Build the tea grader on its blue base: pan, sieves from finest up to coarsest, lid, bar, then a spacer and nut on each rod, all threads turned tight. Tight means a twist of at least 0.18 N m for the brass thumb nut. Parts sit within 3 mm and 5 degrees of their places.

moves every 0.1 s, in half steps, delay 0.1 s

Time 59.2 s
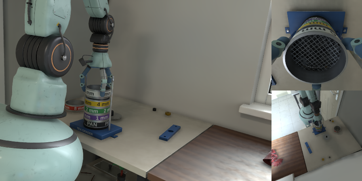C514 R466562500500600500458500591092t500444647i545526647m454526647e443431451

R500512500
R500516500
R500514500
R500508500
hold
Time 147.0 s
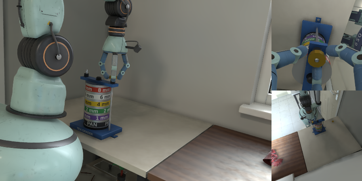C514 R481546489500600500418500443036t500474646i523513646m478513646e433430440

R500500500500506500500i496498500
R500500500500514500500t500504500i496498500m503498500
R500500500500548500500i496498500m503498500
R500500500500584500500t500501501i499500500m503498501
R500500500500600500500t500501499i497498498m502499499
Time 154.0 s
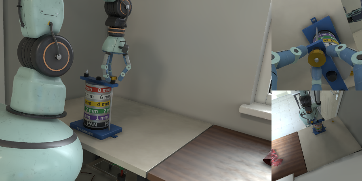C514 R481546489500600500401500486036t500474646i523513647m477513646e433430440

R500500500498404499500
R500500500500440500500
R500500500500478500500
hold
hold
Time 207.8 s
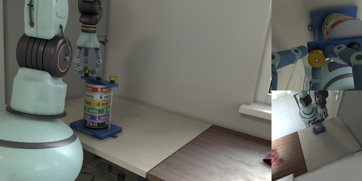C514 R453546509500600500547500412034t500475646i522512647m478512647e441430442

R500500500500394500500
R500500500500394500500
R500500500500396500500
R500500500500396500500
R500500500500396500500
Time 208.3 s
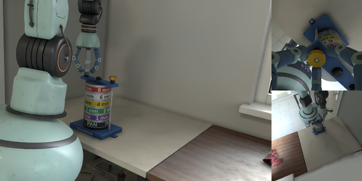C514 R453546510500600500600500491036t500474646i522513647m477513647e441430442

R500500500500396500500
R500500500501396498500
R500500500501398498500
R500500500498396499500
R502500501498396499500
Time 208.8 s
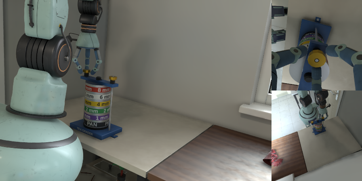C514 R453546509500600500564500577036t500474646i522513647m477513647e441430441

R502500501500394500500
R500500500500396500500
R500500500498398499500
R500500500498396499500
R500500500500396500500
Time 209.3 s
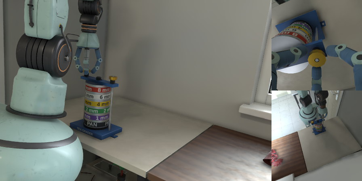C514 R453546510500600500472500596036t500474646i522513647m477513647e441430442

R500500500500398500500
R500500500501396498500
R500500500501396498500
R500500500498396499500
R500500500498398499500
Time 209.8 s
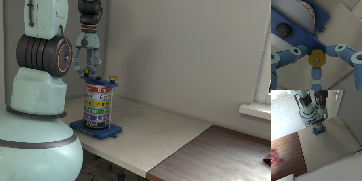C514 R453546510500600500405500531036t500474646i522513647m477513647e441430442

R500500500500394500500
R500500500500394500500
R500500500501396498500
R500500500501398498500
R501500498498396499500
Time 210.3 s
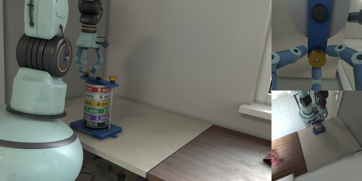C514 R453546510500600500422500438036t500474646i522513647m477513647e441430441

R500500500498404499500
R500500500500440500500
R500500500500478500500
hold
hold
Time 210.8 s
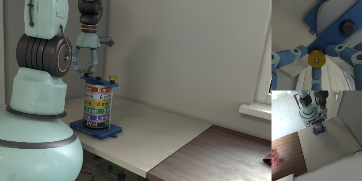C514 R453546510500600500467500405036t500474646i522513647m477513647e441430442

R500500500500504500500t500504501i496498500m505498500
R498500499500506500500
R498500499500508500500t500505500i496498500m505497500
R500500500500514500500t500506500i496497500m505497500
R500500500502548501500t500506500i496497500m505497500
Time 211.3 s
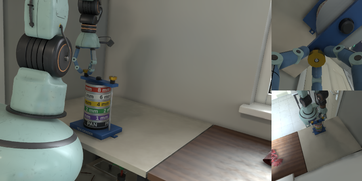C514 R453546509500600500462500407027t500478647i519511647m482511647e441430442

R500500500502584501500t500502499i497498499m504498499
R500500500500602500500t500507496i490495495m509494495
R500500500500604500500t500512493i484492491m515490490
R500500500500604500500t500513494i483492491m516489490
R500500500502606501500
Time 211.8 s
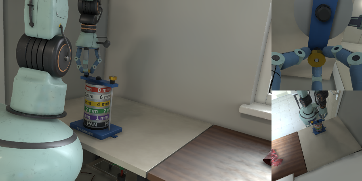C514 R453546509500600500407500463023t500481646i517509646m484510647e441430441

R500498500502604501500m516490491
R502498501499604502500
R502498501499604502500
R500498500502604501500
R500498500502606501500
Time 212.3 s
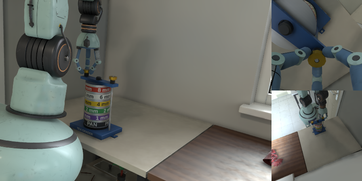C514 R453546509500600500418500557023t500481646i517509646m484510647e441430441

R502498501500604500500
R502498501500606500500
R500498500502604501500
R500498500502604501500i483494492m515489491
R502498501499604502500
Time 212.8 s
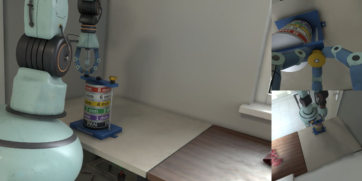C514 R453546509500600500501500600023t500481646i517509646m484510647e441430441

R502500501499604502500
R503500500502604501500
R501498498502604501500
R501498498500604500500
R501500498500604500500
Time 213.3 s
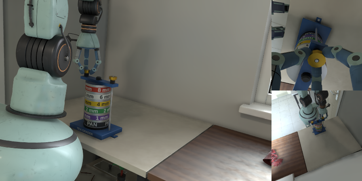C514 R453546510500600500583500555023t500481646i517509646m483510646e441430442

R501498498500604500500
R501498498500602500500
R501500498502604501500
R501498498502604501500
R500498500500606500500
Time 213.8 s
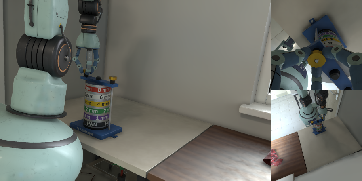C514 R453546510500600500588500453023t500480646i517509646m483509646e441430442

R500500500500604500500
R500498500500602500500
R500498500500604500500
R500500500502598501500
R500498500502560501500
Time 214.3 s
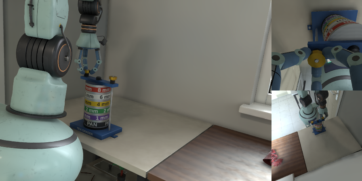C514 R453546510500600500521500402023t500481646i517510646m483509647e441430442

R500498500500522500500
hold
hold
R500498500500500500500
hold
Ri484494492m517491491
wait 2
R500496500500498500500t500506497i492497496m509495496
R500496500500494500500t500499500i500499500m500499500
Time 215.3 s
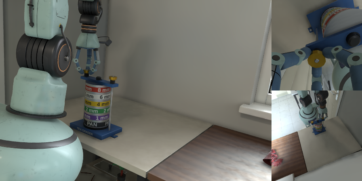C514 R453546510500600500503500400023t500481646i517510646m483510647e441430442

R500498500500492500500t500498500i502501500m498501500
R500498500500486500500t500496500i503502500m497502500
R500498500500454500500t500495500i505502500m496503500
R498500499500418500500i504502500m496503499
R498500499498400499500m498502499
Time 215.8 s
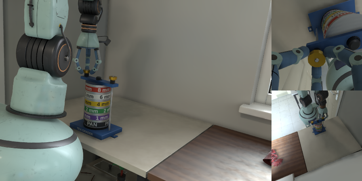C514 R453546510500600500529500404033t500475647i521512647m479512647e441430441

R500500500498396499500
R500500500500396500500
R500500500500396500500
R501500498500396500500
R500500500500396500500
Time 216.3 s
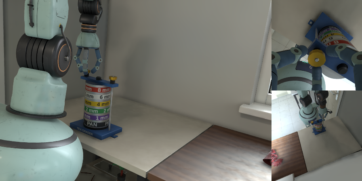C514 R453546510500600500595500470036t500474647i523513647m477514646e441430441

R500500500500396500500
R500500500501398498500
R500500500501398498500
R500500500498396499500
R500500500498396499500
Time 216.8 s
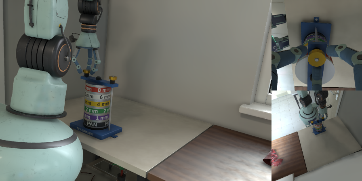C514 R453546509500600500578500563036t500474647i523513647m477514646e441430441

R500500500500396500500
R500500500500398500500
R500500500498398499500
R500500500498396499500
R500500500500396500500
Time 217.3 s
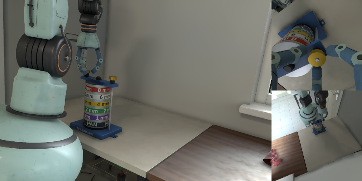C514 R453546509500600500491500600036t500474647i523513647m477514646e441430441

R500500500500398500500
R500500500501396498500
R500500500501396498500
R500500500498396499500
R500500500498396499500
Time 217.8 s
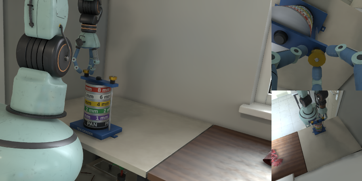C514 R453546509500600500413500549036t500474647i523513647m477514646e441430441

R500500500500396500500
R500500500500394500500
R500500500501396498500
R500500500501396498500
R500500500498396499500
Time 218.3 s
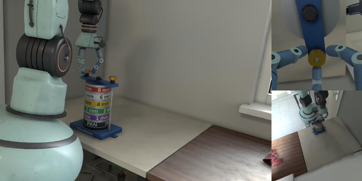C514 R453546509500600500416500446036t500474647i523513647m477514646e441430441

R500500500498396499500
R500500500500402500500
R500500500500440500500
hold
hold
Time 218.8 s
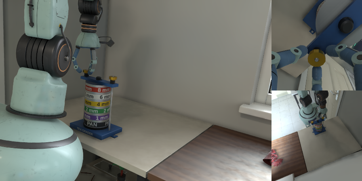C514 R453546509500600500466500406036t500474647i523513647m477514646e441430442

hold
hold
hold
R500502500
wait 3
R500500500500502500500t500505500i496498500m503498500
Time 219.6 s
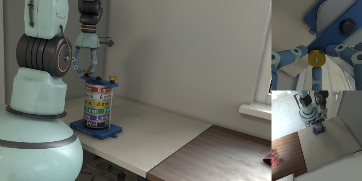C514 R453546509500600500466500406036t500474647i523513647m477514646e442430442

R500500500500504500500
R500500500500506500500t500505500i496498500
R500500500500514500500t500505500i496497500m503498500
R500500500500548500500t500505500i496497500m503498501
R501500498500584500500t500500499i498499500m503498501
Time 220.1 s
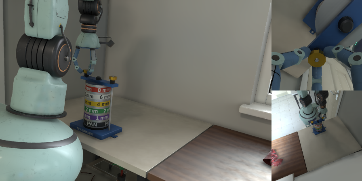C514 R453546510500600500449500414026t500480647i518510647m481511647e442430442

R501502498502600501500t500503498i497498498m502499499
R498502499502604501500t500509496i491495495m508495495
R500500500500602500500t500514495i485491492m514492492
R500500500500602500500t500515494i484491492m515491492
R500500500500604500500i484490491
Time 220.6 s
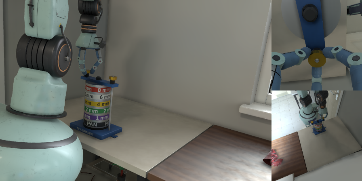C514 R453546510500600500400500492023t500481646i517510646m483510646e441430442

R498500499500604503500
R500500500500604503500
R500500500500604500500
R500500500500604500500
R500500500502604501500
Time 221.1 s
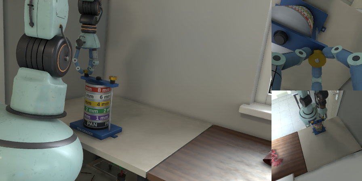C514 R453547509500600500437500578023t500482646i517510646m483510646e441430442

R500500500502604501500
R499500502502604501500
R499500502500604503500
R500500500500604503500
R502500501500604500500
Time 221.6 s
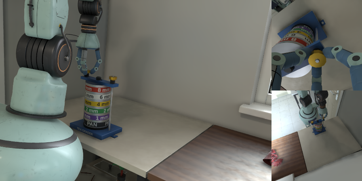C514 R453547509500600500530500595023t500482646i517510646m483510646e441430442

R502500501500602500500
R502500501502604501500
R502500501502604501500
R502500501500604500500
R502500501500604500500
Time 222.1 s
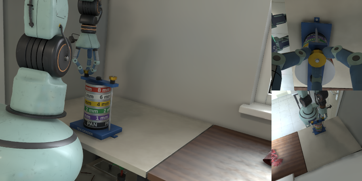C514 R453547509500600500598500520023t500481647i517509646m483510646e441430442

R502500501500604500500m515493493
R502500501502604501500
R503500500502606501500
R503500500500606500500
R503500500500604500500
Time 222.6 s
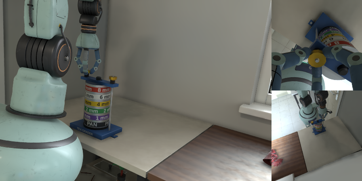C514 R452547509500600500578500437023t500481647i517509646m483510646e441430442

R503500500500604500500
R501500498500604500500
R501500498500598500500
R501500498500560500500
R501500498500522500500
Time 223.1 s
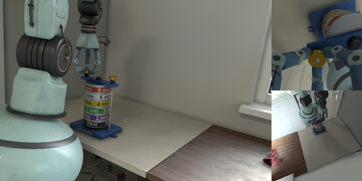C514 R453547510500600500504500400023t500481647i517509646m483510646e442430442

hold
hold
R501500498500496500500t500507497i492495496m508496496
R501500498500494500500t500501500i499500500m501500500
R501500498500492500500t500498500i502501500m498501500
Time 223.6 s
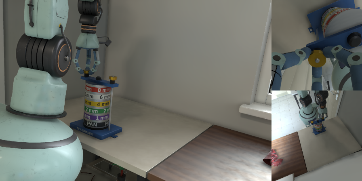C514 R453547510500600500505500400024t500481647i518510646m482510646e441430442

R501500498498486499500t500496500i504502500m497502500
R501500498498452499500t500494500i505503500m495503500
R500500500500416500500t500494499i504502500m495503500
R500500500500398500500t500497499m498501500
R500500500498396499500t500499500
